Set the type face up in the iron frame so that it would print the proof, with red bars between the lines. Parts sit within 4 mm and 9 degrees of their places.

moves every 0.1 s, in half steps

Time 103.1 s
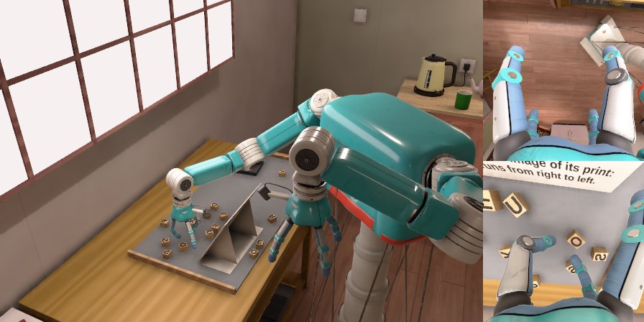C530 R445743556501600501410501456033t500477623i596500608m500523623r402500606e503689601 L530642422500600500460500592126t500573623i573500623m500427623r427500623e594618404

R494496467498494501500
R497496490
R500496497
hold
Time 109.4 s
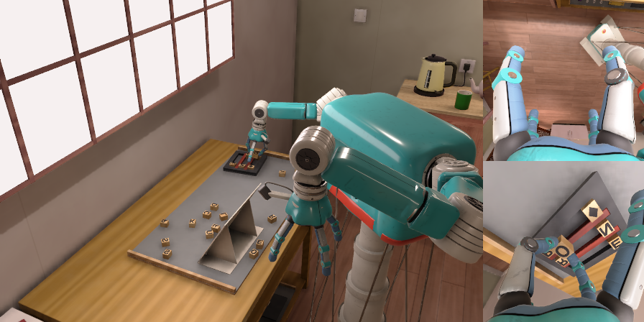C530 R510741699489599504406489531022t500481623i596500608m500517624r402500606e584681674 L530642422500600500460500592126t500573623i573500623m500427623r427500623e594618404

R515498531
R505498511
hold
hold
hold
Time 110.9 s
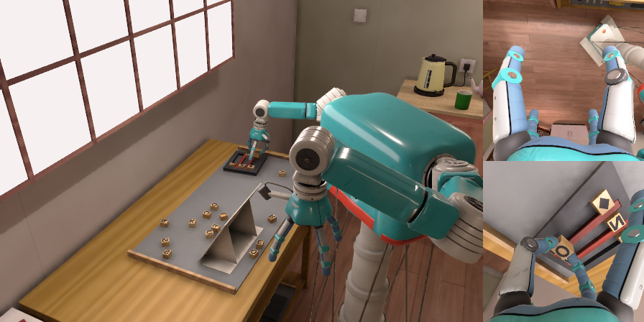C530 R510742702489599503406489531022t500481623i596500608m500517624r402500606e583681674 L530642422500600500460500592126t500573623i573500623m500427623r427500623e594618404

R501512502499498498500
R500516500
R500514500
R500510500
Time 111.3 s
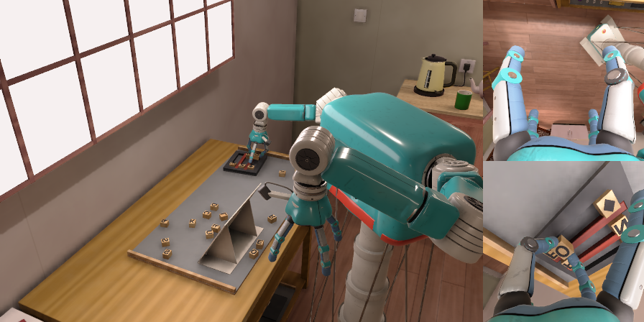C530 R510746702490599502405490530022t500481623i596500608m500517624r402500606e582682674 L530642422500600500460500592126t500573623i573500623m500427623r427500623e594618404

R503506500
R504502499
R503502500500500497500
R498504501500500493500
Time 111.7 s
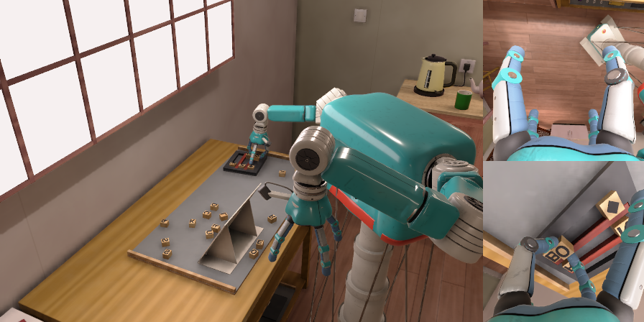C530 R510747702491600502405490530023t500481623i596500608m500517624r402500606e582682673 L530642422500600500460500592126t500573623i573500623m500427623r427500623e594618404

R497506502497500490500
R498504504496500488500
R498502504496500488500
R500500503497500490500
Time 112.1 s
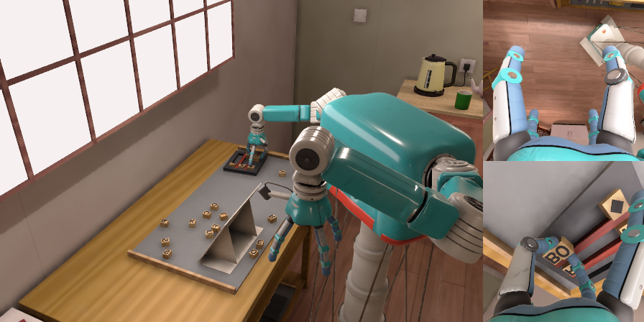C530 R510748702499600500405499531023t500481623i596500608m500517624r402500606e576682674 L530642422500600500460500592126t500573623i573500623m500427623r427500623e594618404

hold
hold
Rt500494500m500506500
Rt500489500m500509500
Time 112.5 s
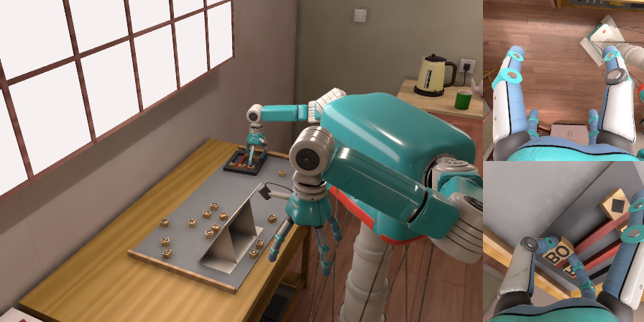C530 R510748703502600500405502531024t500480623i596500608m500518623r402500606e575682674 L530642422500600500460500592126t500573623i573500623m500427623r427500623e594618404

Rt500486499m500509499
Rt500496500m500506500
Rt500504500m500501500
Rt500507500m500498500
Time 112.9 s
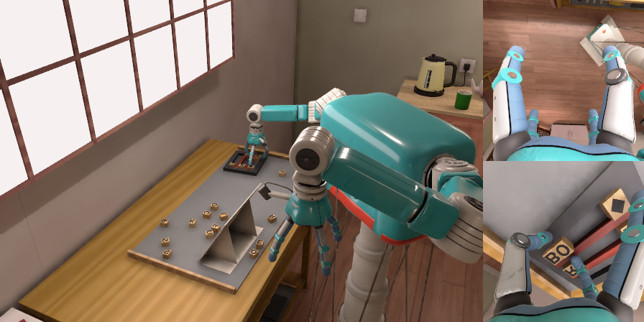C530 R510748703502600500405502531041t500471623i596500608m500525623r402500606e575682674 L530642422500600500460500592126t500573623i573500623m500427623r427500623e594618404

Rt500505500
hold
hold
Rt500501500
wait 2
R500490500
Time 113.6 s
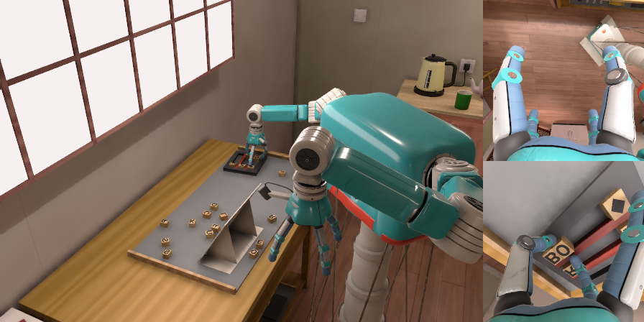C530 R510748703502600500405502531033t500477623i596500608m500523623r402500606e575682674 L530642422500600500460500592126t500573623i573500623m500427623r427500623e594618404

R500482500
R498478497
R493476490
R483468476
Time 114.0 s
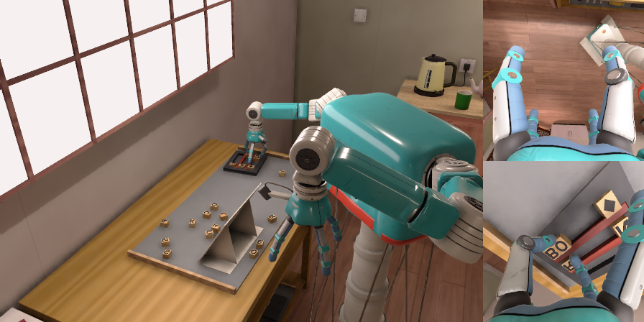C530 R509744702502600500405502531033t500477623i596500608m500523623r402500606e575680675 L530642422500600500460500592126t500573623i573500623m500427623r427500623e594618404

R472462464
R474468467
R484480477
R495490489
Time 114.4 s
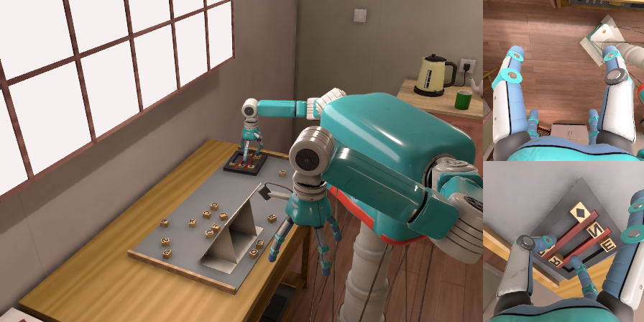C530 R504738695502600500405502531033t500477623i596500608m500523623r402500606e573679676 L530642422500600500460500592126t500573623i573500623m500427623r427500623e594618404

hold
hold
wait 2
B500500501
B503500511
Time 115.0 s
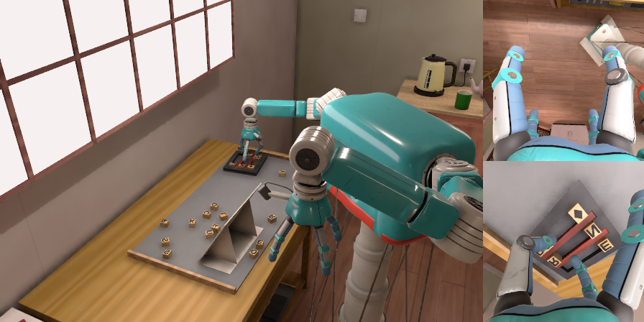C530 R504738695502600500405502531033t500477623i596500608m500523623r402500606e573679676 L530642422500600500460500592126t500573623i573500623m500427623r427500623e594618404

B507500528
R496498498 L500500497 B510501545
R495496496 B511501554
B511501550
